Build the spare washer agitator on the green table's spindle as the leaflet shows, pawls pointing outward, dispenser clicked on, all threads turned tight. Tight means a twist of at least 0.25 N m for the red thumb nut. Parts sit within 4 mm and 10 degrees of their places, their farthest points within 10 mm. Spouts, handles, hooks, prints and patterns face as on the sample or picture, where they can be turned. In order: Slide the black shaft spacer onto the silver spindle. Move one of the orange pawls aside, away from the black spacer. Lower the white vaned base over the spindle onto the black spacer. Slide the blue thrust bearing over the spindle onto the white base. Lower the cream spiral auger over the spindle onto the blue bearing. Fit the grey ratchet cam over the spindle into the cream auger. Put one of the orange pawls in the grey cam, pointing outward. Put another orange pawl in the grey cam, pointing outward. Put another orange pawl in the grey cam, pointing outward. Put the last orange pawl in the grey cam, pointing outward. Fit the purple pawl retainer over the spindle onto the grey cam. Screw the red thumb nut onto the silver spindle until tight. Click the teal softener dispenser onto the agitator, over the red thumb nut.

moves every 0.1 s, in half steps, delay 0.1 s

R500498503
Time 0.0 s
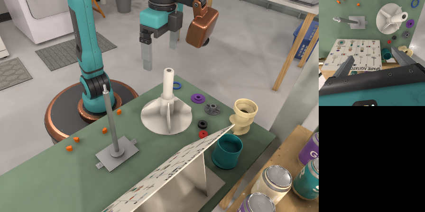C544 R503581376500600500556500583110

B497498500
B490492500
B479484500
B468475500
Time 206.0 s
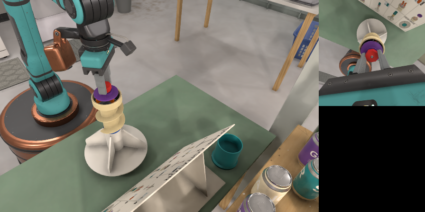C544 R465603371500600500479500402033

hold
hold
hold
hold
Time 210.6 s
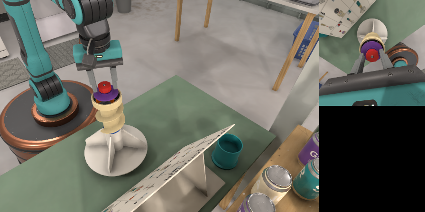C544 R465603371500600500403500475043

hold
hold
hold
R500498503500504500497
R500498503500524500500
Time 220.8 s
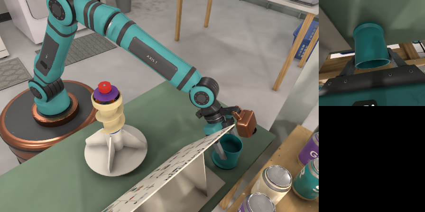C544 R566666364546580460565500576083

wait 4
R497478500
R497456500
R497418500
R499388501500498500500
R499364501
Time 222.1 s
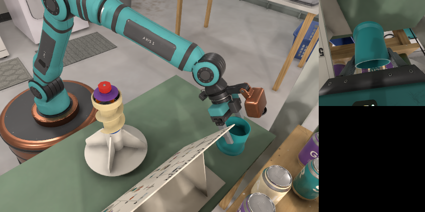C544 R566641364546580461564500577083

R493342502500496500500
R487346502500496500500
R477348503500496500500
R460350503
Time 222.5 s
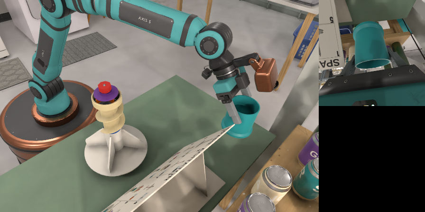C544 R566618365547580462562500578083

R442356505
R421368507
R401384507
R384404507
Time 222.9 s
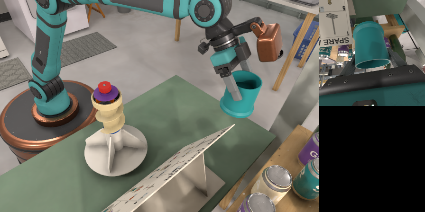C544 R559596365548580463561500579083

R370422510
R359444510500502500500
R352462512500504500500
R349476512500506500500
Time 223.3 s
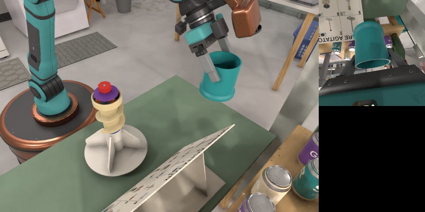C544 R541583366548579462561500579083

R345486511500508500500
R345494511501508501500
R343496512501508501500
R345498513501508501500
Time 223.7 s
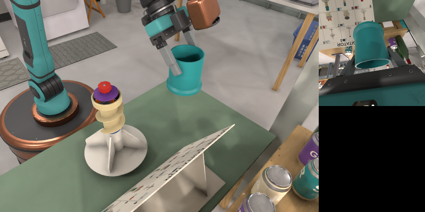C544 R518581367547579461564500577083

R343498512500510500500
R346498512500510500500
R347498511499512501500
R356498510500510503500
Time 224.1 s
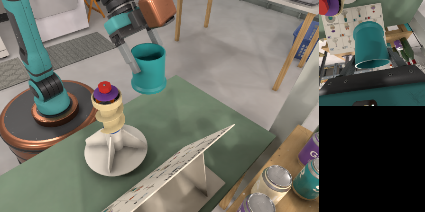C544 R494581368545579459567499574083

R370498510500510503500
R394498509501508501500
R419498508500508500500
R446498506
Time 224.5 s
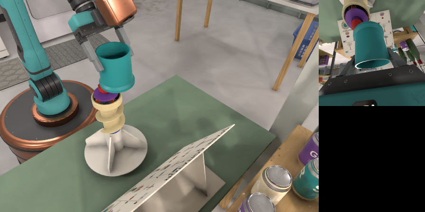C544 R474581369543580457571500570083

R465498505
hold
hold
hold
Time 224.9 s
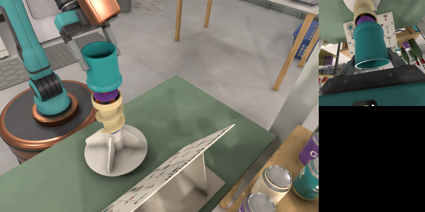C544 R467581370542579456573500569083

hold
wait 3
R499514501
R497530500
R497550500
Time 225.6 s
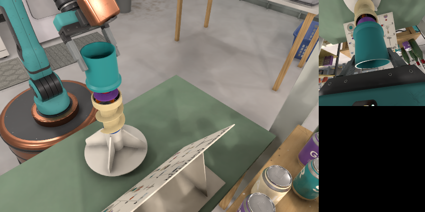C544 R466582370542579456573500569083

R497558500
R499552501
R497544503
R497534503
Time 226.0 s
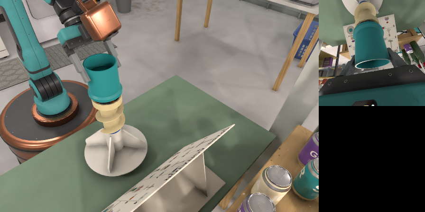C544 R466590370542579456573500569083

R499528501
R500526500
R503526497
R503528497
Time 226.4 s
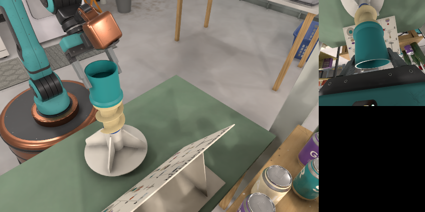C544 R466595370542579456573500569083

R504532496
R507536493
R508542491
hold
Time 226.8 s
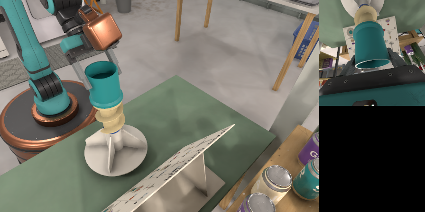C544 R466595370542579456573500569083

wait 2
R506530494
R503518497
R501506499
R500498500
R499492501
R499488501500500500500
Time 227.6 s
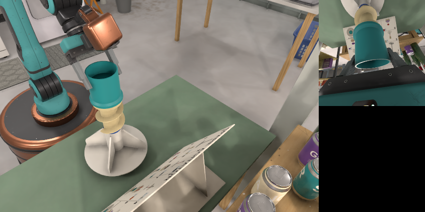C544 R466595370542580456573500569083

R497488503
hold
hold
hold
